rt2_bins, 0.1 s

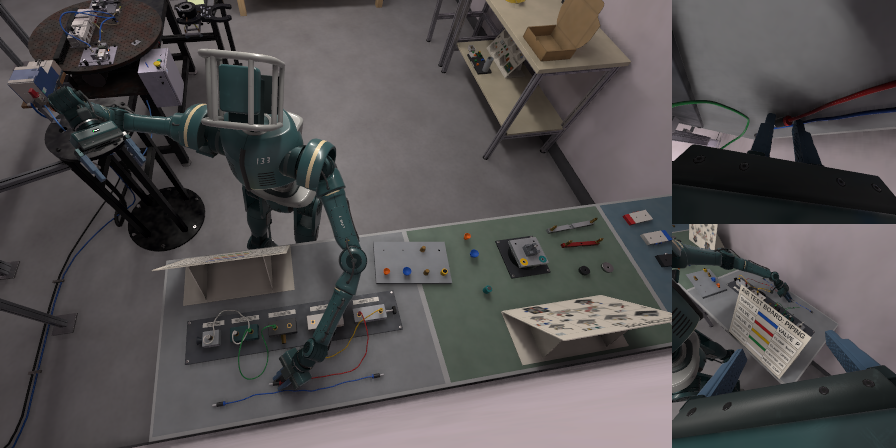R 330 -261 1361, 35 74 -58, 93 -19 32, 110. L 662 316 876, 58 -42 -70, 59 81 1, 25. Base. Camera 665 489 2099, -46 -15 -88, -36 93 3

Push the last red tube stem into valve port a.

0 128 128 128 128 128 128 0 128 128 127 128 128 128 197 128 128 128
